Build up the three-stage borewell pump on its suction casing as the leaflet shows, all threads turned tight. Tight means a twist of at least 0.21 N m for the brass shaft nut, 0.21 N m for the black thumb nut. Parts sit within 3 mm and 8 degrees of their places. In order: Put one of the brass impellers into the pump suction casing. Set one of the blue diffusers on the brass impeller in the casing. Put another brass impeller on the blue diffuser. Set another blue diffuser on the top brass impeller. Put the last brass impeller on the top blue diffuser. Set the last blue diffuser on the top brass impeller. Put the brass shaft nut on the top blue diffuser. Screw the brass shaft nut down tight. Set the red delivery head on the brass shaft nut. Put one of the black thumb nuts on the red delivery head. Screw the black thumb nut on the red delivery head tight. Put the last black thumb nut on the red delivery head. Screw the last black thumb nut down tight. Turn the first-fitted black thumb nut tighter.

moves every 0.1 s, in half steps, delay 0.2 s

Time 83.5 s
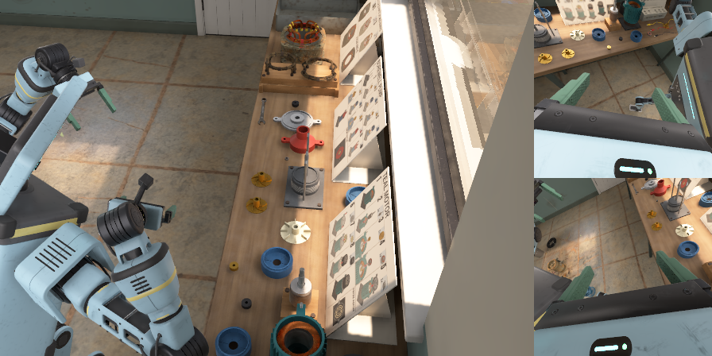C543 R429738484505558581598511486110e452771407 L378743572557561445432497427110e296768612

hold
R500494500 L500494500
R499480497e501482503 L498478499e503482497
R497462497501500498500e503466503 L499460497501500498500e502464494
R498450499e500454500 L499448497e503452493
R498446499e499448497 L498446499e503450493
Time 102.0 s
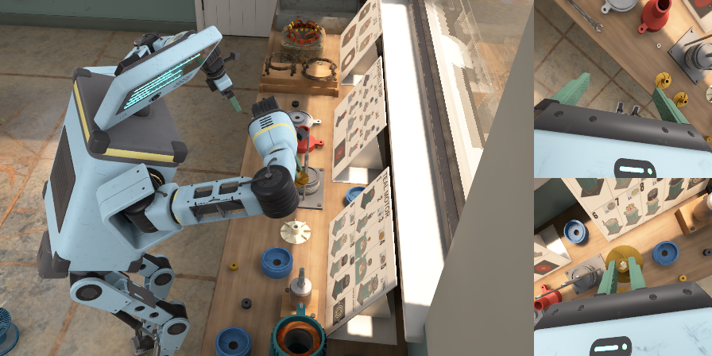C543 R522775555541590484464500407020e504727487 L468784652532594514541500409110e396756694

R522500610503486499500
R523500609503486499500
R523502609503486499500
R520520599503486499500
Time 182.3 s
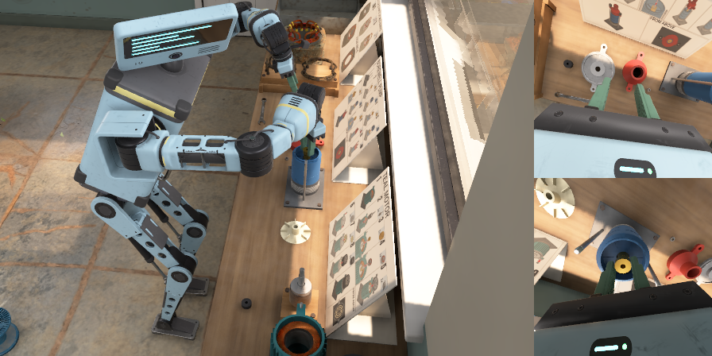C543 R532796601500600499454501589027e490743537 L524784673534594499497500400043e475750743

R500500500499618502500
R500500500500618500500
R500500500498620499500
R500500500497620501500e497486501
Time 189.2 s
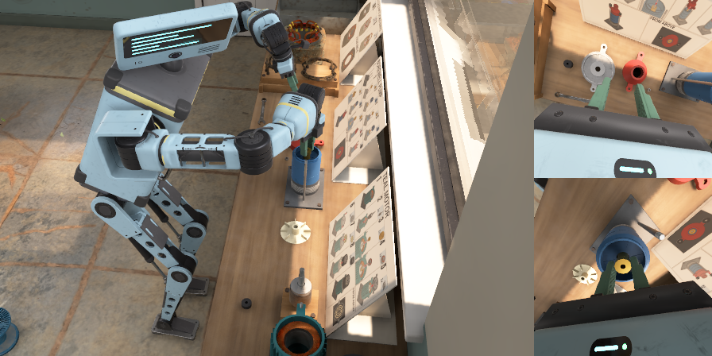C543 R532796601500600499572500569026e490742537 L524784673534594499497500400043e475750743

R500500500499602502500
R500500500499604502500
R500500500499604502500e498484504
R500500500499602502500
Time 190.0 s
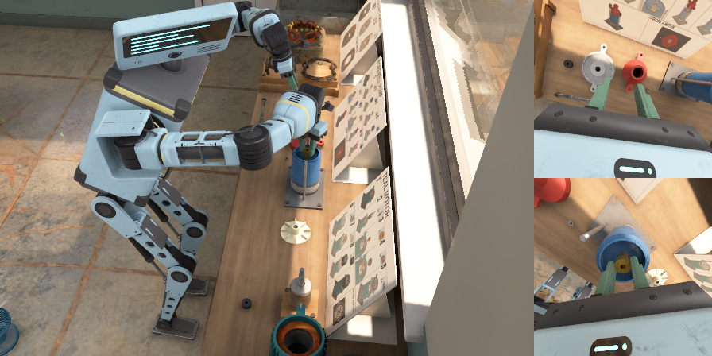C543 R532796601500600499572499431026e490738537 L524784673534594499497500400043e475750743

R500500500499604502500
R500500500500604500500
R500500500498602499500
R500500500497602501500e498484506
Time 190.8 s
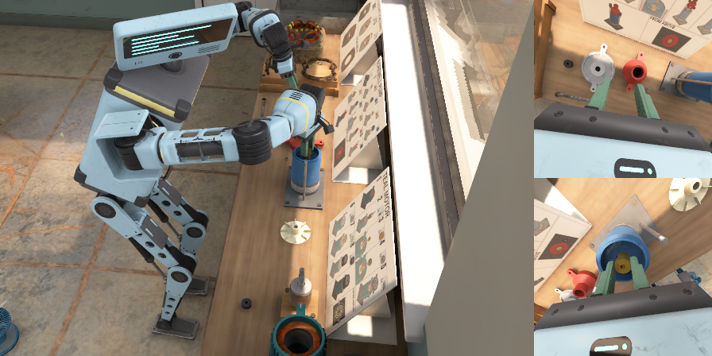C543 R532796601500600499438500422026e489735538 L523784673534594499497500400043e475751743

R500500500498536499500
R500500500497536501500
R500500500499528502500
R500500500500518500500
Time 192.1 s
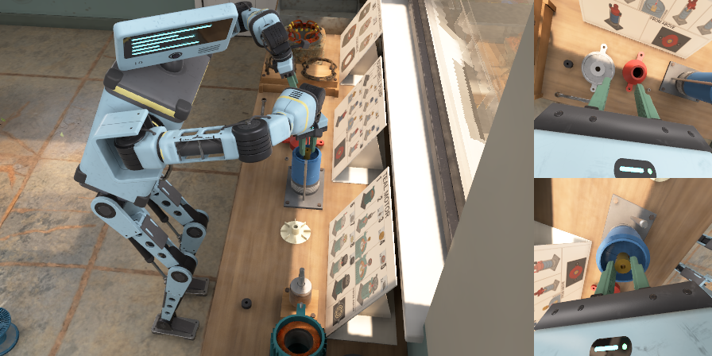C543 R532796601500600499411500454026e489733539 L524784673534594499497500400043e475750743

R500500500500520500500
R500500500500520500500
R500500500500514500500
hold
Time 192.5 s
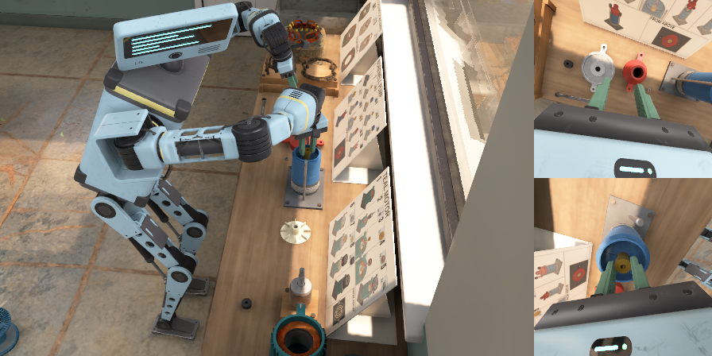C543 R532796601500600499408500462026e489733539 L524784673534594499497500400043e475750743

hold
R500498500500504500526 L505516493499484502533
L510532485500468504500
R500496500 L514548477500456504500
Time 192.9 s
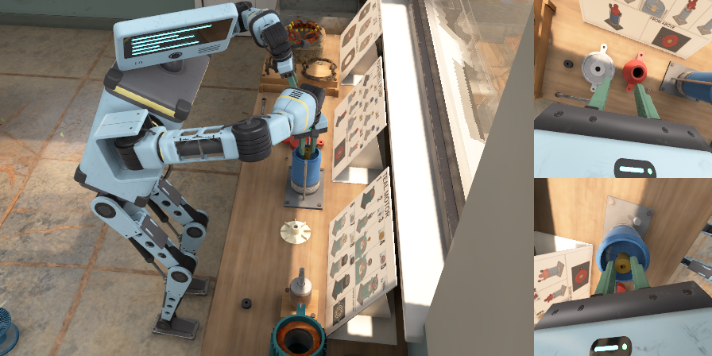C543 R532796601500600499406500465026e489733539 L524784673534594499498500400045e475750743

R501496498 L515556474500446506500
R500494500500498500500 L516560472498442506500
R500490500500496500500 L517560470498442506500
R500468496500486500500 L517558470496442505500
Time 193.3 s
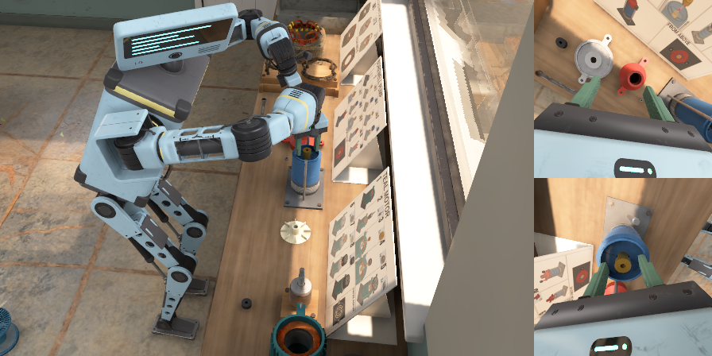C543 R532796601500600499406500466052e489733539 L527795668528595510533500406076e483754736

R495448485500474500500 L516558472496444505500e531524455
R482454454500462500500 L512550477497452503500
R467472422500454500500 L508538480497462501500
R460486402500454500500 L505520489499480502500
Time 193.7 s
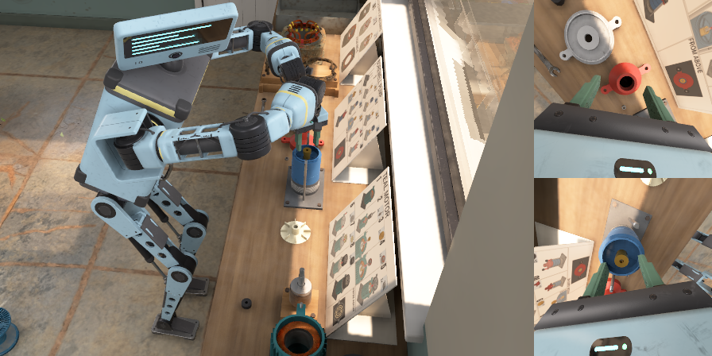C543 R531788599500600499412500453052e488730537 L530807662518597518569500428076e492761725

R459494399500456500500 L502504494500494500500
R459502399502456501500 L500500500
R458510401502456501500
R458518401500456500500
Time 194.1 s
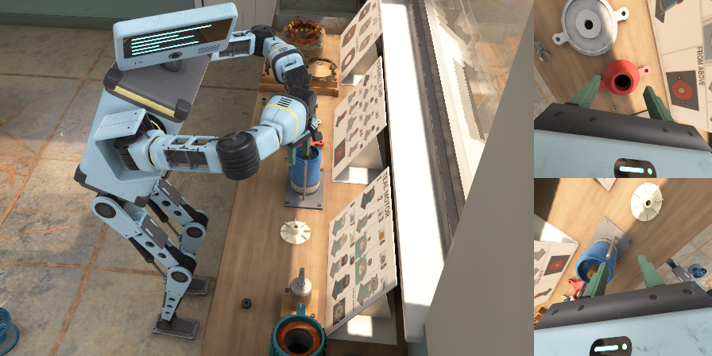C543 R523785578501600499433500426052e481728517 L531811660515597519578500438076e494763721

R460522402500456500500e440516419
R460526402499456502500
R459530404499456502500
R461534404498458499500
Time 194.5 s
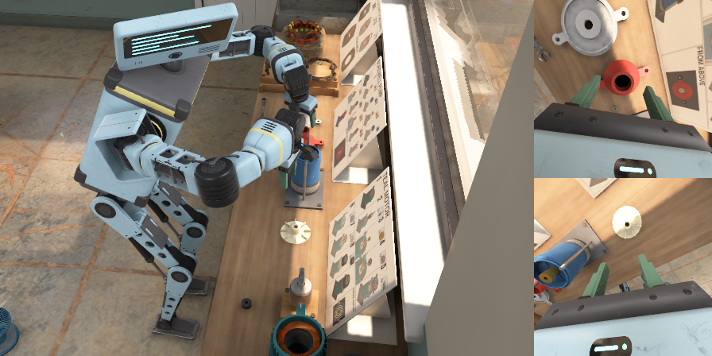C543 R514789556501600500461501408052e469732497 L531811660515597519578500437076e494764721

R461538404498458499500
R460538406500456500500
R462538407500456500500e422526453
R462538407500456500500e418524458
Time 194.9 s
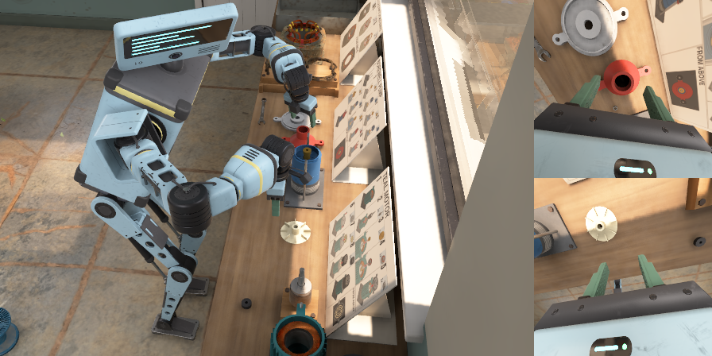C543 R505797536500600500492500400052e453738482 L531811660515597519578500437076e494764721

R462540407500456500500e419524465
R460540406498458499500e419524471
R460540406498458499500e419520476
R462540407500456500500 L500500500
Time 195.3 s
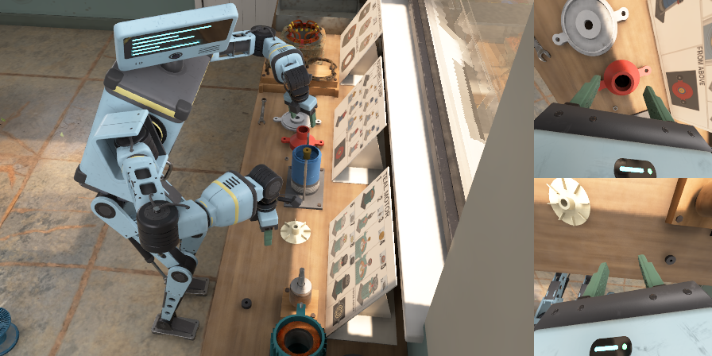C543 R497806515500600501525500403052e436744472 L531811660515597519578500437076e494764721

R463540405500456500500
R462538407498458499500
R464536412498460499500
R471530432497468501500
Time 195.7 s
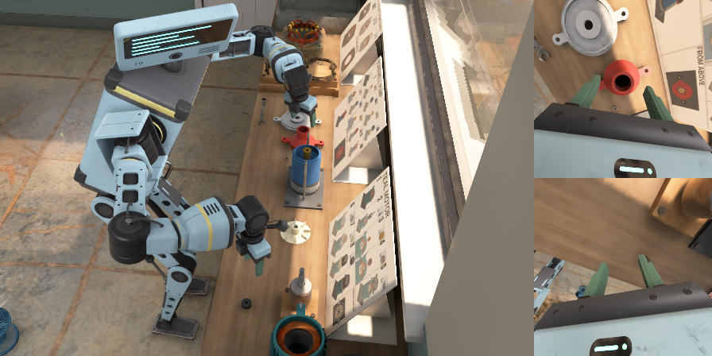C543 R488815495500600501554501416052e419749468 L531811660515597519578500437076e494764721

R482520454497478501500
R492510477500488500500
hold
hold
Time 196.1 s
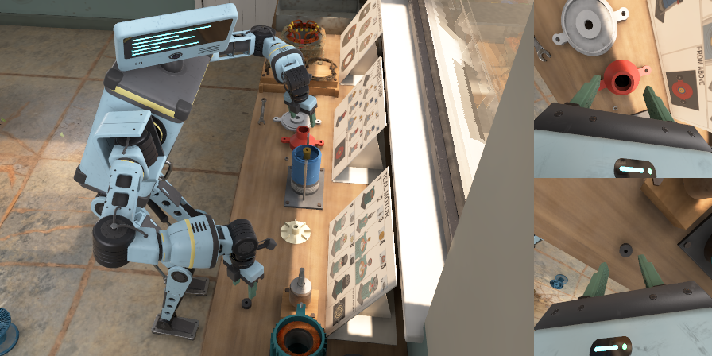C543 R483820482500600500571500429052e409751468 L531811660515597519578500437076e494764721

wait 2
L501520498
L502538496
R500500500 L502550496
L501550498
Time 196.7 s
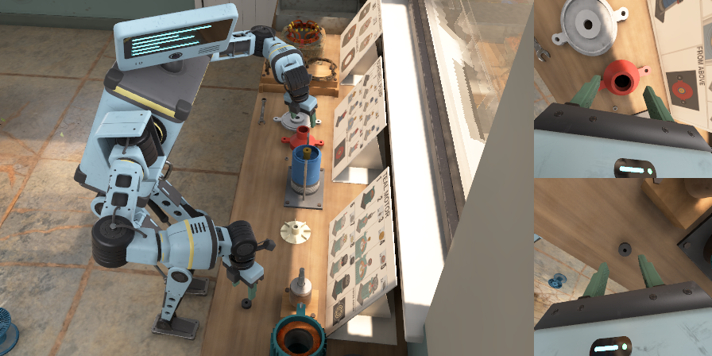C543 R483820482500600500571500430052e408752468 L531813660515597519578500437076e494764721

L500546500
L500538500
L500522500
L500508500
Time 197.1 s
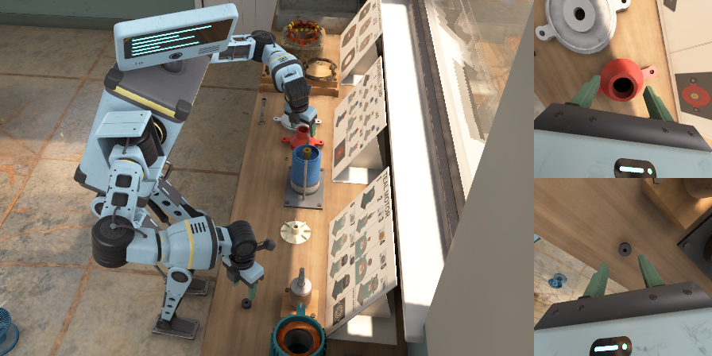C543 R483820482500600500571500430052e408752468 L531823660515597519578500437076e493769720

L500500500
hold
L500500500500500500460
L500500500500500500460
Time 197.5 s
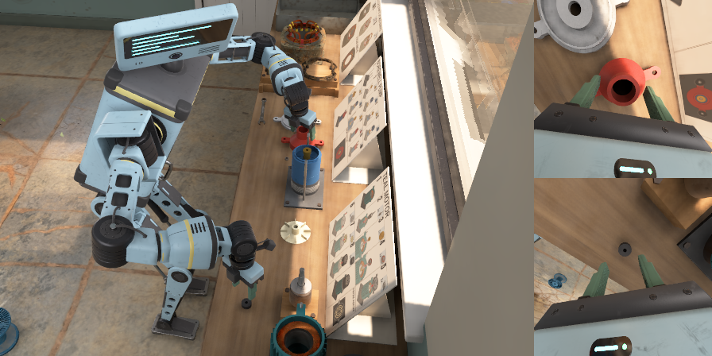C543 R483820482500600500571500430052e408752468 L531826660515597519578500437076e493771720

L500500500500500500460
L500500500500500500460
L500500500500500500490
L500500500500500500490
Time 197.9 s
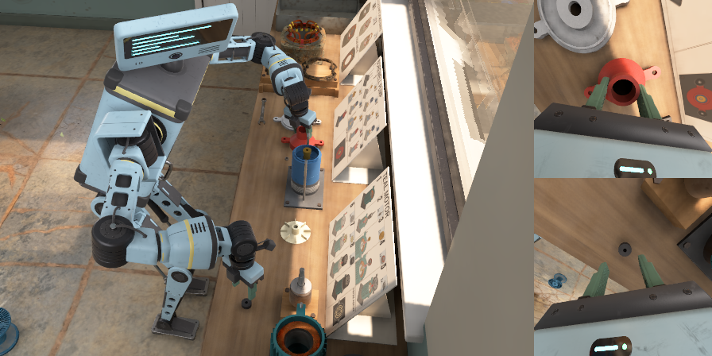C543 R483820482500600500571500430052e408752468 L531826660515597519578500437048e493771720

L500496500500500500490
L500482500500506500500
L500460500498516499500e501474509
L503426497498528499500e502458512
L501396492500538500500e503452510
L500386483501542498500e507448505
